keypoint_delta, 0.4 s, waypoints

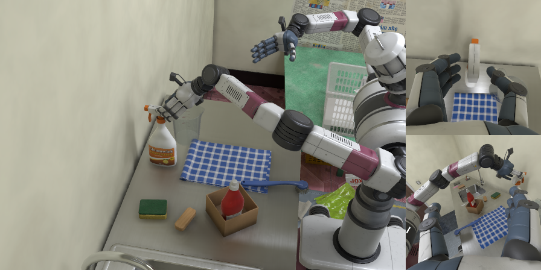R 274 931 1489, -50 7 -86, -83 24 50, 126, tips 0 -75 145, 23 74 147, 0 74 147, -23 74 147. L -107 1044 1322, -72 68 14, 19 0 98, 50, tips 0 35 145, 23 -33 147, 0 -33 147, -23 -33 147. Camera 1317, 1 66 75, 100 -2 0

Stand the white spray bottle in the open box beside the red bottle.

R500500500 L483517503496499487502499514t500492500i500508500m500508500r500509500
